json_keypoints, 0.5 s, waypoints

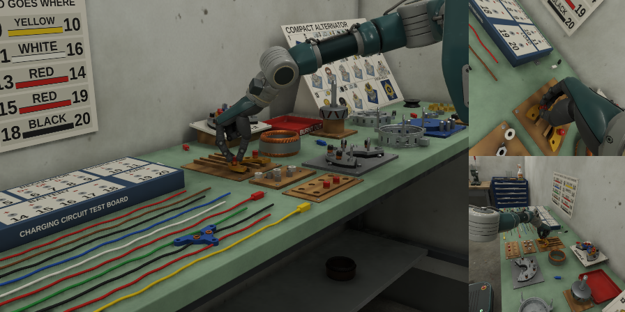R 650 -73 35, 0 0 -100, 93 37 -1, 5, tips 16 35 124, 23 54 125, 6 55 126, -10 43 56, -22 42 51. Base. Camera -178 815 368, 66 -71 -27, -74 -67 -4
{"arm": {"points": [650.4, -72.6, 155.4, 638.2, -77.8, 35.5, 661.6, -68.4, 35.3], "thumb": [15.6, 34.6, 124.2], "index": [23.3, 54.2, 125.3], "middle": [6.4, 55.4, 125.7], "ring": [-9.7, 43.3, 55.7], "little": [-21.8, 41.8, 51.0]}, "base": [0.0, 0.0, 0.000]}

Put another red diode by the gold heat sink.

{"arm": {"points": [649.1, -71.6, 152.0, 639.3, -75.9, 32.1, 657.8, -68.4, 32.0], "thumb": [14.6, 45.6, 121.2], "index": [22.5, 50.6, 124.1], "middle": [5.8, 47.4, 121.7], "ring": [-9.9, 42.9, 55.6], "little": [-21.1, 41.1, 51.2]}, "base": [0.1, 0.1, 0.000]}
